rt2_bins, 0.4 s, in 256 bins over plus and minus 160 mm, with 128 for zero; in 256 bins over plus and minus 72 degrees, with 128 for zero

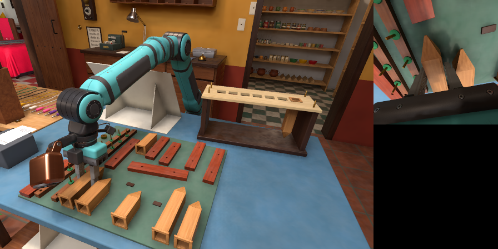R 909 -338 816, 13 -4 -99, 29 96 0, 37. Base. Camera 1351 -55 1248, -88 -1 -47, -3 100 4

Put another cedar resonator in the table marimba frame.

0 128 128 128 128 128 128 192 128 128 128
